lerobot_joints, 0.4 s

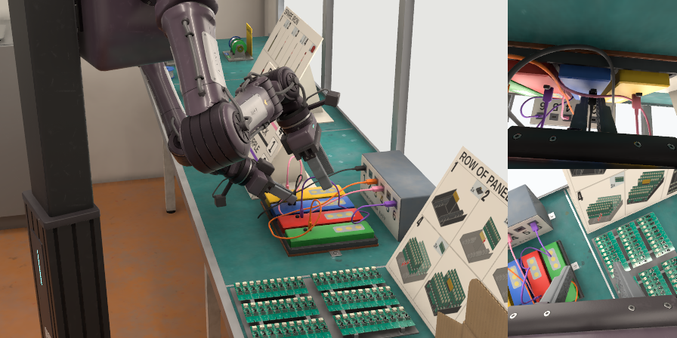R joints -18 48 -31 131 20 -84 68, 360 -255 216, 38 -28 -88, -60 -80 0, 60. L joints 29 19 -109 75 47 -40 -121, 420 -16 55, 79 -23 -57, 28 96 0, 11. Torso joints 885. Base. Camera -511 -1534 917, 44 80 -41, 87 -49 -1
{"right_j1.pos": -18.3, "right_j2.pos": 48.0, "right_j3.pos": -31.4, "right_j4.pos": 130.7, "right_j5.pos": 19.8, "right_j6.pos": -83.7, "right_j7.pos": 67.9, "right_grip.pos": 54, "left_j1.pos": 28.9, "left_j2.pos": 18.7, "left_j3.pos": -109.3, "left_j4.pos": 75.2, "left_j5.pos": 47.1, "left_j6.pos": -40.3, "left_j7.pos": -121.3, "left_grip.pos": 10, "t1.pos": 884.8, "forward.pos": 0.0, "left.pos": 0.0, "turn_left.pos": 0.0}

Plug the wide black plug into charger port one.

{"right_j1.pos": -18.3, "right_j2.pos": 48.0, "right_j3.pos": -31.4, "right_j4.pos": 130.7, "right_j5.pos": 19.8, "right_j6.pos": -83.7, "right_j7.pos": 67.9, "right_grip.pos": 54, "left_j1.pos": 28.9, "left_j2.pos": 18.6, "left_j3.pos": -109.2, "left_j4.pos": 75.2, "left_j5.pos": 46.6, "left_j6.pos": -40.6, "left_j7.pos": -121.2, "left_grip.pos": 24, "t1.pos": 884.7, "forward.pos": -0.2, "left.pos": 0.0, "turn_left.pos": 0.0}
